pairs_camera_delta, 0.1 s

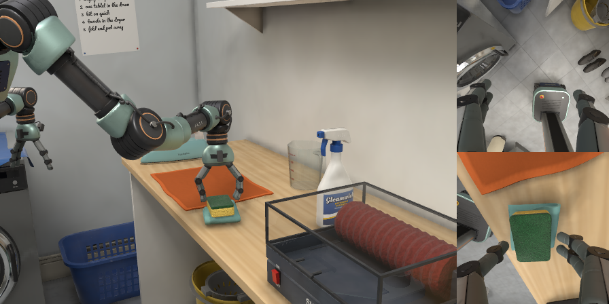R -23 123 1379, 5 99 12, 98 -7 17, 77, tips 0 -48 145, 12 46 146, -12 46 147. L -681 42 1684, 3 96 26, 94 6 -33, 126, tips 0 75 145, 12 -74 147, -12 -74 147. Camera 1352, -3 -96 -26

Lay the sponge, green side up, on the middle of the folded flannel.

R: position x=-8 y=-33 z=-16 rotation rx=+0.0 ry=+0.0 rz=+0.0 grip=+1 thumb thumb_x=+0 thumb_y=+1 thumb_z=+0 index index_x=+0 index_y=+0 index_z=+1 middle middle_x=+0 middle_y=+0 middle_z=+0 | L: position x=+0 y=+0 z=+0 rotation rx=+0.1 ry=+0.0 rz=-0.1
